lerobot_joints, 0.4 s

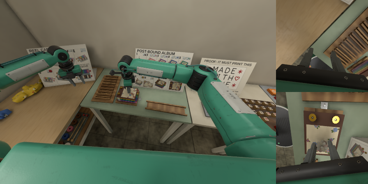R joints 81 5 -87 85 -99 91 -19, 559 97 899, 1 0 -100, 99 15 0, 33. L joints 85 69 -86 102 88 -90 -120, 558 439 943, 1 -1 -100, 46 -89 1, 49. Torso joints 606. Camera 132 7 1392, 64 4 -77, 6 -100 0
{"right_j1.pos": 81.3, "right_j2.pos": 4.9, "right_j3.pos": -87.3, "right_j4.pos": 84.6, "right_j5.pos": -99.4, "right_j6.pos": 91.0, "right_j7.pos": -19.3, "right_grip.pos": 30, "left_j1.pos": 85.1, "left_j2.pos": 69.5, "left_j3.pos": -85.5, "left_j4.pos": 101.7, "left_j5.pos": 88.2, "left_j6.pos": -89.6, "left_j7.pos": -120.4, "left_grip.pos": 45, "t1.pos": 605.8}

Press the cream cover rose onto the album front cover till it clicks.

{"right_j1.pos": 80.7, "right_j2.pos": 4.7, "right_j3.pos": -87.7, "right_j4.pos": 84.4, "right_j5.pos": -99.9, "right_j6.pos": 90.5, "right_j7.pos": -19.2, "right_grip.pos": 24, "left_j1.pos": 85.1, "left_j2.pos": 69.6, "left_j3.pos": -85.5, "left_j4.pos": 101.9, "left_j5.pos": 88.2, "left_j6.pos": -89.7, "left_j7.pos": -120.3, "left_grip.pos": 45, "t1.pos": 605.8}
